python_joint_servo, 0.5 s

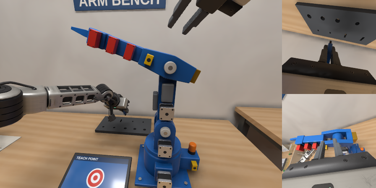R joints 135 21 -82 91 -85 65 69, 448 57 493, 68 53 -50, 40 -85 -35, 26. L joints 103 48 -113 73 -95 37 35, 675 324 123, 70 -9 -71, 0 99 -12, 11. Torso joints 229. Base. Head 20 20. Camera 127 32 443, 88 32 -34, 34 -94 0
right.servo_j([2.361, 0.374, -1.440, 1.580, -1.489, 1.132, 1.202])
right.gripper.move(0.026)
left.servo_j([1.790, 0.835, -1.980, 1.272, -1.663, 0.643, 0.613])
left.gripper.move(0.011)
torso.move(0.229)
base.move(0.000, 0.000, 0.000)
head.move(0.349, 0.349)

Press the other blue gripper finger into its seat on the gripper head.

right.servo_j([2.362, 0.373, -1.440, 1.579, -1.489, 1.133, 1.202])
left.servo_j([1.753, 1.324, -1.654, 1.574, -0.951, 0.781, -0.233])
left.gripper.move(0.000)
